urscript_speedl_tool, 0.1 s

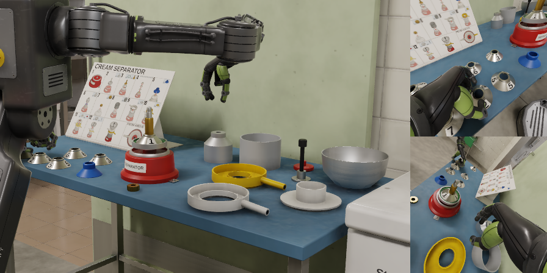R 35 286 1773, 0 100 -1, -69 0 72, 38, tips 15 20 124, 24 74 125, 6 73 125, -10 40 66, -21 39 59. L -514 496 1931, 27 88 -38, -81 0 -58, 28, tips 16 -17 107, 16 -76 107, 6 -44 74, -10 -40 66, -21 -39 59. Base. Camera 524, 0 22 98, 100 -1 0

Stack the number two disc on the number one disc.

speedl(in_tool([0.000, 0.000, 0.000, 0.00, 0.00, 0.00]), a=5) # right
rq_move(153) # right
set_thumb([0.000, 0.000, 0.000]) # right
set_index([0.000, 0.000, 0.000]) # right
set_middle([0.000, 0.000, 0.000]) # right
set_ring([0.000, 0.000, 0.000]) # right
set_little([0.000, 0.000, 0.000]) # right
speedl(in_tool([-0.015, 0.001, 0.028, 0.02, 0.03, -0.03]), a=5) # left
rq_move(181) # left
set_thumb([0.000, 0.000, 0.000]) # left
set_index([0.000, 0.000, 0.000]) # left
set_middle([0.000, 0.000, 0.000]) # left
set_ring([0.000, 0.000, 0.000]) # left
set_little([0.000, 0.000, 0.000]) # left
set_base([0.000, 0.000, 0.00])
